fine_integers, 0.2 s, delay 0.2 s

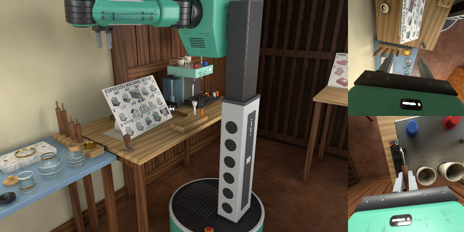R 521 -488 355, -25 1 -97, -1 100 1, 13. L 454 359 489, 1 0 -100, -100 -1 -1, 64. Base. Camera -695 1198 628, 60 -71 -35, -77 -64 -2
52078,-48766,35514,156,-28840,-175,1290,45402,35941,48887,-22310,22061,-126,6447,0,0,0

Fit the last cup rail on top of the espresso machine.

52076,-48742,34519,164,-28780,-269,0,45388,35952,48889,-22311,22063,-127,6446,-2,3,5
